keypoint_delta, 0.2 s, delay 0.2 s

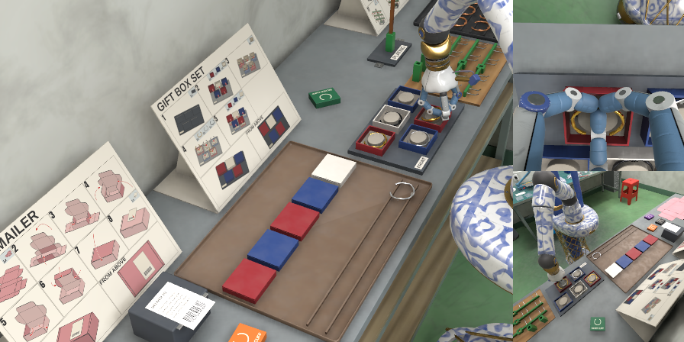R 422 1136 1583, 17 98 -8, -85 10 -51, 3, tips 0 -9 132, 8 4 132, -9 5 132. Base. Camera 1172, -4 63 77, 100 6 0

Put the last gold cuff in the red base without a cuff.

R500502500496500498504499503t500502498i498501499m503497498 B500500500
